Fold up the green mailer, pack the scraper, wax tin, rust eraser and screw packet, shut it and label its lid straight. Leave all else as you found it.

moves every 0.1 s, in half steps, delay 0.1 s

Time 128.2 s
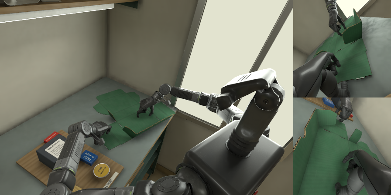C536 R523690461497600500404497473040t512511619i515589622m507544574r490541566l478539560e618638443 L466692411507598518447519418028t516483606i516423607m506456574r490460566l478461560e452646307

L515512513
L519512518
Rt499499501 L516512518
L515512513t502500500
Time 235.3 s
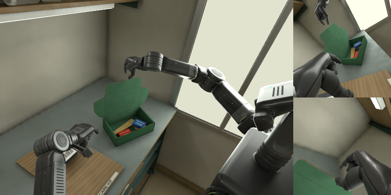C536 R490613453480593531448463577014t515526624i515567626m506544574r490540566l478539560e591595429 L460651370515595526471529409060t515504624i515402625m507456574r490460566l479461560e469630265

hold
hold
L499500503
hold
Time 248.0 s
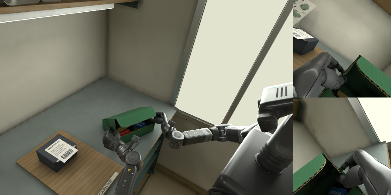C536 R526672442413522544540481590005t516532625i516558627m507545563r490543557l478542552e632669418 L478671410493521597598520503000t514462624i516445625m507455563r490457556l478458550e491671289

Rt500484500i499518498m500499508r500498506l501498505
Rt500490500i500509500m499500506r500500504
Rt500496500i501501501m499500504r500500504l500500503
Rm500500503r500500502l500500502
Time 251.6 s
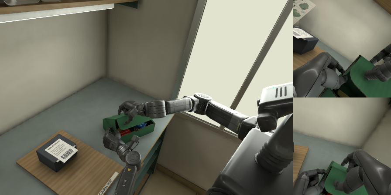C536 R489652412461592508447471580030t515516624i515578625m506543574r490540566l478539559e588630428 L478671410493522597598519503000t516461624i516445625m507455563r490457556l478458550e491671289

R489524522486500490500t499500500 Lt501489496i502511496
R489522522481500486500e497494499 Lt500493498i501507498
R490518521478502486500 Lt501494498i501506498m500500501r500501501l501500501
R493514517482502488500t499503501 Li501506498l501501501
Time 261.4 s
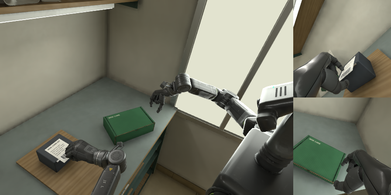C536 R531651436483596476448512585030t515516624i515578625m506543574r490540566l478539559e627628439 L440670367430571509564568465015t515475624i515432625m506457574r490460566l478461560e474648276

Lt500496500i500505500
Lt500497500i500505500
Lt499497500i500505500
Lt500497500i501506500
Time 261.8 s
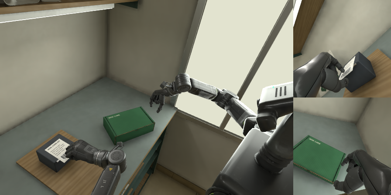C536 R531651436483596476448512585030t515516624i515578625m506543574r490540566l478539559e627628439 L440670367430571509564568465008t515470624i515438626m506457574r490460566l478461560e474648276

Lt500496500i501506500
Lt500496500i501506500
Lt500496500i501506500
Lt500496500i501505499
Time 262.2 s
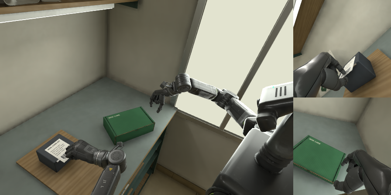C536 R531651436483596476448512585030t515516624i515578625m506543574r490540566l478539559e627628439 L440670367430571509564568465001t515466624i516445626m506457574r490460566l478461560e474648276

Lt500495500i500501499
Lt500498499i500504499
Lt500492497i501509497m500500499r500500499l500500499
Lt501491497i502512496m500500497r500500497l501500497
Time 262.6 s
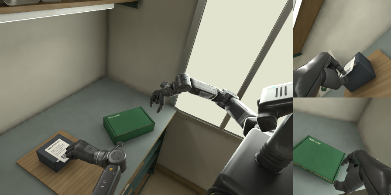C536 R531651436483596476448512585030t515516624i515578625m506543574r490540566l478539559e627628439 L440669367430571509564568465000t515465625i516446626m506457574r490460566l478461559e474648276

L497490499t501492497i502509497
L494478502i501507498m500500497r500500497l501500497
L486464507t501491498i501508498m500500497r500499498l500499498
L476452511t501491498i501508497m500500497r500499498
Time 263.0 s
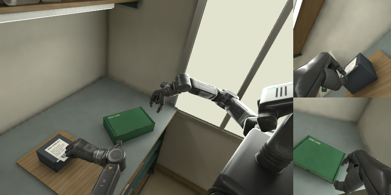C536 R531651436483596476448512585030t515516624i515578625m506543574r490540566l478539559e627628439 L439667367430571509564568464000t515464623i517449625m506457570r490460562l479461556e474647276

L469446514t502492498i502509496m500500497r500499498l500499498e487474514
L467440515t502488497i502511496m500500497r500499498e486470515
L469434514t501491498i501506498m500500497r500500497l500499498e489470515
L471430515i500505498m500499498r500499498l500499498e490472517
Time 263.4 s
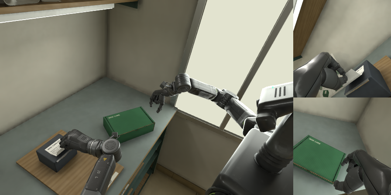C536 R531651436483596476448512585030t515516624i515578625m506543574r490540566l478539559e627628439 L433657371430571509564568464000t515463624i518452625m507457566r490459560l479460554e471643278

L475430513i500506498m500499498r499499498e490472517
R503500501 L485430513t502492498e490474517
R501498504502492499500 L511432524501504502500r500499499l500500499e494478526
R498500511503484498500 L542444539501510502500t503493498i501505498e496484537
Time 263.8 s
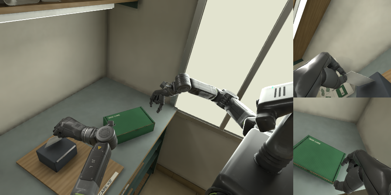C536 R531651436483596476448512585030t515516624i515578625m506543574r490540566l478539559e627628439 L429643374430571509564568464000t514462624i517451625m507456564r490458558l478459552e469637282

R495504518507474495500 L570470559500514500500e501494550
R493508522508468494500 L583492571500518500500i501506498m500500501l501500501
R491506523508464494500 L591504578500518500500
R490508521508464494500 L591508576500518500500
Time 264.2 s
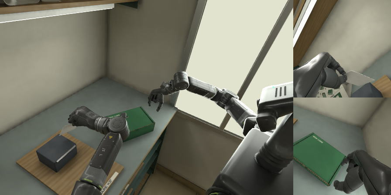C536 R530652440491597478434511574030t515516624i515578625m506543574r490540566l478539559e627627439 L443638386431571516560568458000t515461624i517450625m507456565r490458557l479459552e470636291

R492508520508464494500 L590506574500518500500e517510566
R492508520508464494500 L591506576500520500500e518508565
R493506522508464494500 L591504576500520500500e522506570
R493506522508464494500 L588506575500520500500e526508569
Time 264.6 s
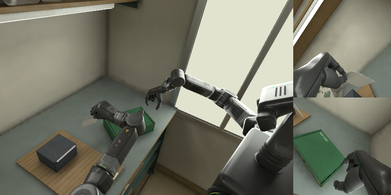C536 R529654445500598481418511556030t515516624i515578625m506543574r490540566l478539559e625627439 L461640401434571525554568451000t515461624i517451625m506456565r490458557l479459552e474638304

R492506520508464494500 L588504575500520500500e530506569
R492506520509464496500 L591504576502520499500e533504569
R492506520511464495500 L591506576502520499500e538504569
R492508520510464493500 L591506576501520502500e542502568
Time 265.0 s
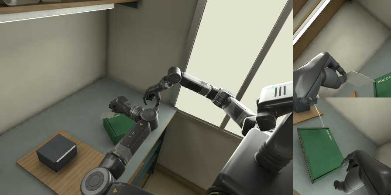C536 R528656450508599488407512534030t515516624i515578625m506543574r490540566l478539559e622627439 L479641417438571533548568444000t515461624i517451625m506456565r490458557l479459552e480640318

R491506518510464493500 L588504575501518502500e545500566
R491508518508464494500 L586508572500518500500e545502561
R491508518508464494500 L574522561502516499500e541508549
R493506517508466494500 L556532546502514499500t503493498
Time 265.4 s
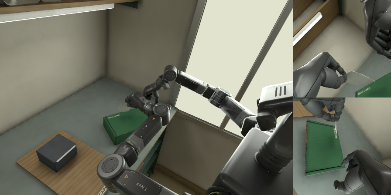C536 R526658455515599496402515511030t515516624i515578625m506543574r490540566l478539559e617626438 L497643432442571540540568438000t515461624i517451625m506456565r490458557l479459552e489640331

R495502511508478497500 L531526524t503492498
Lt504493498
R501498497500498500500 Lt503493498r500500501
hold
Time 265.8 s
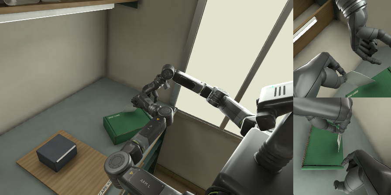C536 R526659457517599502401517499030t515516624i515578625m506543574r490540566l478539559e613625438 L503648437444571543537568437000t515461624i517451625m506456565r490457557l479459552e494642335

R501496497500500500500
hold
hold
L497498495
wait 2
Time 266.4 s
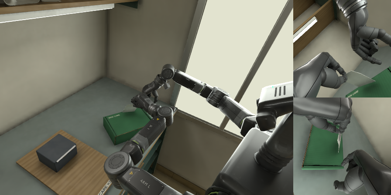C536 R526659457517599502401517498030t515516624i515578625m506543574r490540566l478539559e613625438 L503648437444571544537568437000t515461624i517451625m506456565r490458558l479459553e494642335

hold
R495500493 L500498500502492496500
R489502491 L502500503504482492500t503494498i501505498
R486502490 L505500504506476491500m500500501l500501501
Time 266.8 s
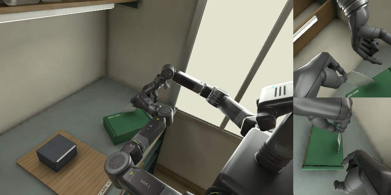C536 R525659457517599502401517498030t515516624i515578625m506543574r490540566l478539559e613625438 L503648437444571542540568439000t515461624i517451625m506456565r490458558l479459553e494642335

R486502490 L506504501506476491500
R486500490 L511514488504484495500t502493498i500503499m500500501r500501501
R485500489 L516526474m500500501
R485500489 L522538461
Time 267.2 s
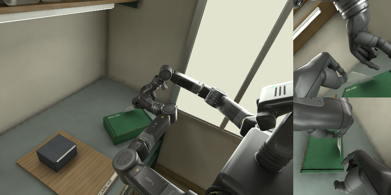C536 R522660456517599502401517498030t515516624i515578625m506543574r490540566l478539559e610626437 L505651435442573537551568447000t515463624i517452625m506456566r490458559l479460554e500645339

R485500489 L523544455i500502499l500500501e495528479
R486502490 L523548460e498526480
R487502492 L518548470e501526484
R489502491 L514544481e504524488
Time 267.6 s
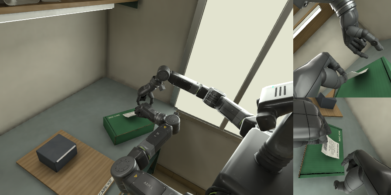C536 R519661454517599502401517498030t515516624i515578625m506543574r490540566l478539559e608626437 L509659428442573537551568447000t515463624i517452625m506456567r490459559l478460554e499650336

R486502490 L507538485
R486498490 L503528491
R486500490 L503524493
Lm500500501r500500501
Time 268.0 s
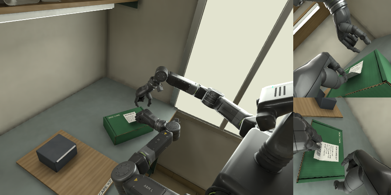C536 R517661453517599502401517498030t515516624i515578625m506543574r490540566l478539559e606626436 L510667426442573537551568447000t515463624i517452625m506456567r490459559l478460554e500654334

R497500495 L501502497
R501498497
hold
hold
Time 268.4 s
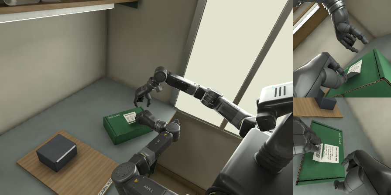C536 R516662453517599502401517498030t515516624i515578625m506543574r490540566l478539559e605626436 L510668426442573537551568447000t514462624i517452625m506456567r490459560l478460555e500655333

R489500488
R479504476 Lt503492498i501504499r499500499
R465510463 Lt503491497m500500499l500500499
R460514460 Lt503490497i501505498m500500498r500499498l500499498
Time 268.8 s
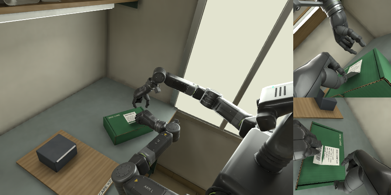C536 R513663450517599502401517498030t515516624i515578625m506543574r490540566l478539559e603626435 L510668426442573537551568447000t515462624i517451625m506456567r490459560l478460554e500655333

R466520465 Lt503492497m500500497r500499498
R477524474 Lt502496499i500505499m500500499
R490530485 Lm500500501r500500501l501501501
R495530493e498508497
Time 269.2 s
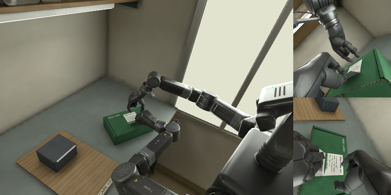C536 R507667444517599502401517498030t515516624i515578625m506543574r490540566l478539559e598628433 L510668426442573537551568447000t515461624i517450625m506456565r490458558l478459553e500655333

R501526497 Lm500500502r500501502
R500516500
R503514498
R503516498
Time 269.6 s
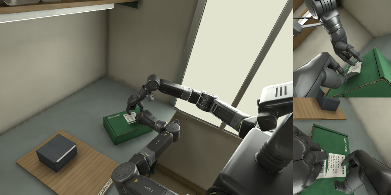C536 R506671444516599502401516498029t515516624i515576625m506543574r490540566l478539559e598629432 L510668426442573537551568447000t515462624i517451625m506456567r490459560l479460554e501655333

R504516499i500502501
R504516499
Ri500503501
Ri500504501
Ri500505501
Ri500506501 Lt501497499i500502499
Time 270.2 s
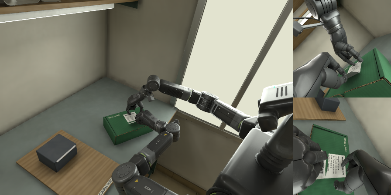C536 R506671444514599502401514498029t515516624i515575625m506543574r490540566l478539559e598630432 L510668426442573537551568447000t515462624i517451625m506456567r490459560l479460554e501655333

Lt501500500i500499500
Ri500507501 Lt500501500
Lt500501500i499497501
Ri500508501 Lt500502500i499496501
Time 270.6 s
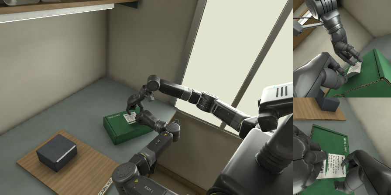C536 R506671444514599502401514498029t515516624i515575625m506543574r490540566l478539559e598630432 L510668426442573537551568447000t514464625i517452624m506456567r490459560l479460554e501655333

Lt500502500i499495502
Ri500508501 Lt501509500i498487501m500500503r500500502l500500502
Ri500509501 Lt501515499i498482500m500501505l500502503
Lt502521498i499481499m500501505
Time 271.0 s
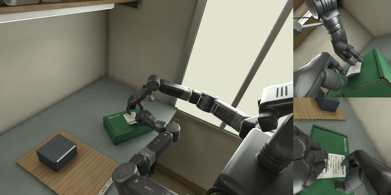C536 R506671444514599502401514498029t515516624i515576625m506543574r490540566l478539559e598630432 L510668426442573537551568447005t514470625i516444626m506456569r490459561l479460555e501655333

Lt502520498i499486500r500500502l501501502
Ri499510501 Lt502516498m500500502r500500502l500499503
Ri499511501 Lt502514499r500500502
Ri499511501 Lr500500502
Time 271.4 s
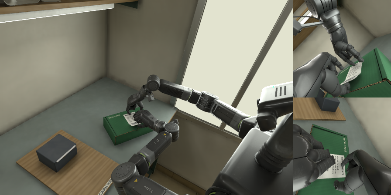C536 R506671444514599502401514498029t515516624i515576625m506543574r490540566l478539559e598630433 L509668426442572537551568447027t515484622i515427626m507457574r490459564l479461558e500654333

hold
Ri499511500 Lr500501501
Ri499511500 L500500500t500506501r500501501
L495500503
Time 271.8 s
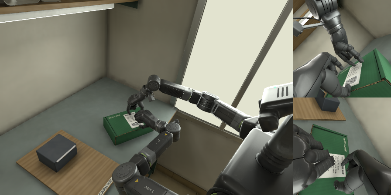C536 R506671444514599502401514498030t515516624i515578626m506543574r490540566l478539559e598630433 L510667426442572537551568447032t516488622i515426626m507457574r490459565l478461560e500654333

L495498503t500504501
L492498503t500503501
L492498503t500501501
Ri500509500 L491498504t500499501
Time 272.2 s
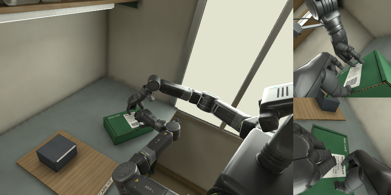C536 R506671444514599502401514498030t515516624i515578626m506543574r490540566l478539559e598630433 L510666427442573537551568447034t515491624i515426626m507457574r490460566l478461560e501654334

L492496503t500497501
L497494499t500496501
L505494494t500494501
L518494488t500493500
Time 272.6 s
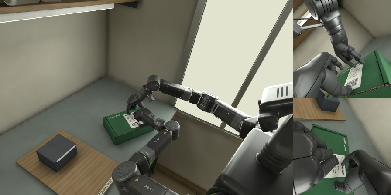C536 R506671444514599502401514498030t515516624i515578625m506543574r490540566l478539559e598630433 L509666427442573537551567447034t516490625i515426626m507457574r490460566l478461560e500654334

L529494482t499493500
Ri499510500 L539490476
L546482468e508500509
L541480472t500497500
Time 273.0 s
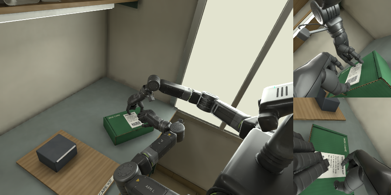C536 R506671444514599502401514498030t515516624i515578625m506543574r490540566l478539559e598630433 L516665423442573537551568447026t515483625i515426626m507457574r490460566l478461560e502655334

L521488485
hold
hold
hold
hold
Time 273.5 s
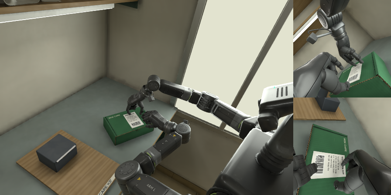C536 R506671444514599502401514498030t515516624i515578625m506543574r490540566l478539559e598630433 L520663420442573537551568447024t515480625i515426626m507457574r490460566l478461560e503655335

hold
L498500501
Ri500509501
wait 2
R510518486 L492498474
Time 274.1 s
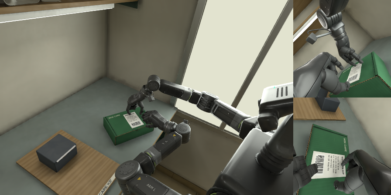C536 R506671444514599502401514498030t515516624i515578625m506543574r490540566l478539559e598630433 L520663421442573537551568447024t515480625i515426626m507457574r490460566l478461560e503655336

R518518473 L483494446
R528520456 L465486422e449502448
R533522443i502504501 L451480412e438494436
R537522438i503500501 L433474413e433488425
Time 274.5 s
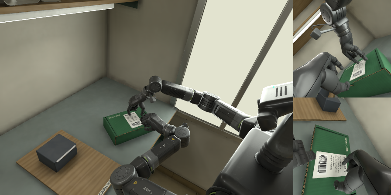C536 R508671441514599503401514499034t515516624i512585625m506543574r490540566l478539559e601631434 L517662413442573537551568447024t515480625i515426626m507457574r490460566l478461560e498656330

R538524439i504495501 L424472421e436484418
R538524439i504491501 L417468429e437478412
R532524441i505489501 L418470430e444476408
R507522447i505487501 L415468430e448472400
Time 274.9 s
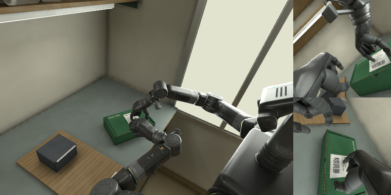C536 R514671430512599503401512500036t515515624i512589625m506543574r490540566l478539559e608633435 L502657397442573537551568447024t515480625i515426626m507457574r490460566l478461560e484652314

R478522464i505486500 L423472434e457470403
R462520497i505489500 L449480458
R458518531i504496500 L478492481
R463514555
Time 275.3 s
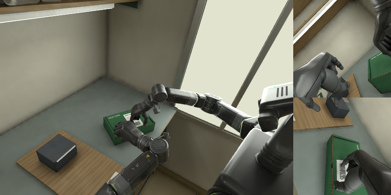C536 R510672425514599502401514499026t515515624i517569624m506543574r490540566l478539559e604633434 L487652385442573537551568447024t515480625i515426626m507457574r490460566l478461560e475647297

R463510569i500512503
R464508571i499515503
R470508569i498519503
R502510562i498521503
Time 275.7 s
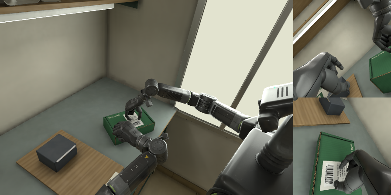C536 R503672436516599501401516498023t515516624i519564624m506543574r490540566l478539559e595631431 L487651385442573537551568447024t515480625i515426626m507457574r490460566l478461560e475647296

R535512554i497522502
R561516543i496520501
R570520527i496515500
R565524496i496506499e562510523
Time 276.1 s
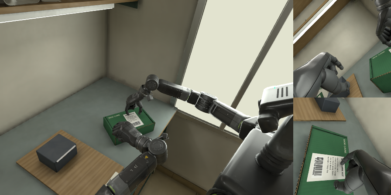C536 R506670445514599502401514498033t515516624i518584626m506543574r490540566l478539559e598631432 L486651385442573537551568447024t515480625i515426626m507457574r490460566l478461560e475647296

R558524465i496495500
R554522444i497484502
R551522433i501479502
R550522429i503476502
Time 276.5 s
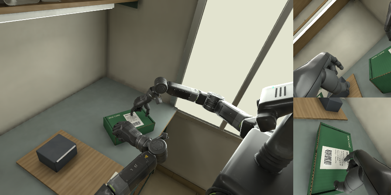C536 R515671440512599503401512499041t515515624i511599623m506543574r490540566l478539559e610632436 L486652386442573537551568447024t515480625i515426626m507457574r490460566l478461560e475647296

R548518433i503476501
R541502454i503478500
R534478482i503483499
R538448506 L502498499
